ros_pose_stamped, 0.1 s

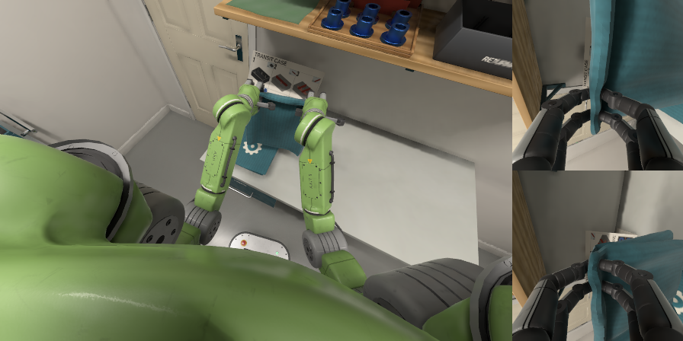R 604 -45 390, 89 0 -46, -46 0 -89, 4, tips 17 -12 145, 18 7 142, -18 9 144, -18 -10 144. L 605 160 390, 89 -1 -45, -45 0 -89, 4, tips 19 8 143, 18 -11 145, -18 -12 146, -18 8 143. Base. Camera 93 20 827, 43 12 -90, 27 -96 0
right_pose: {position: {x: 0.6036, y: -0.0452, z: 0.3896}, orientation: {x: -0.603, y: 0.604, z: -0.370, w: 0.367}}
right_gripper: {position: 0.0036}
right_thumb: {thumb_x: 0.0174, thumb_y: -0.0122, thumb_z: 0.1450}
right_index: {index_x: 0.0184, index_y: 0.0073, index_z: 0.1422}
right_middle: {middle_x: -0.0184, middle_y: 0.0088, middle_z: 0.1436}
right_ring: {ring_x: -0.0184, ring_y: -0.0101, ring_z: 0.1445}
left_pose: {position: {x: 0.6045, y: 0.1603, z: 0.3901}, orientation: {x: -0.602, y: 0.603, z: -0.372, w: 0.368}}
left_gripper: {position: 0.0035}
left_thumb: {thumb_x: 0.0194, thumb_y: 0.0082, thumb_z: 0.1430}
left_index: {index_x: 0.0184, index_y: -0.0113, index_z: 0.1454}
left_middle: {middle_x: -0.0184, middle_y: -0.0119, middle_z: 0.1455}
left_ring: {ring_x: -0.0184, ring_y: 0.0082, ring_z: 0.1433}
base: {forward: 0.0000, left: 0.0000, turn_left: 0.000}

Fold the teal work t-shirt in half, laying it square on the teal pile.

right_pose: {position: {x: 0.6031, y: -0.0464, z: 0.3899}, orientation: {x: -0.601, y: 0.605, z: -0.369, w: 0.369}}
right_gripper: {position: 0.0000}
right_thumb: {thumb_x: 0.0187, thumb_y: 0.0138, thumb_z: 0.1300}
right_index: {index_x: 0.0184, index_y: -0.0242, index_z: 0.1217}
right_middle: {middle_x: -0.0184, middle_y: -0.0247, middle_z: 0.1219}
right_ring: {ring_x: -0.0184, ring_y: 0.0258, ring_z: 0.1205}
left_pose: {position: {x: 0.6040, y: 0.1591, z: 0.3906}, orientation: {x: -0.601, y: 0.604, z: -0.371, w: 0.369}}
left_gripper: {position: 0.0000}
left_thumb: {thumb_x: 0.0184, thumb_y: -0.0132, thumb_z: 0.1306}
left_index: {index_x: 0.0184, index_y: 0.0252, index_z: 0.1210}
left_middle: {middle_x: -0.0184, middle_y: 0.0259, middle_z: 0.1209}
left_ring: {ring_x: -0.0184, ring_y: -0.0249, ring_z: 0.1222}
base: {forward: 0.0140, left: 0.0508, turn_left: -0.038}
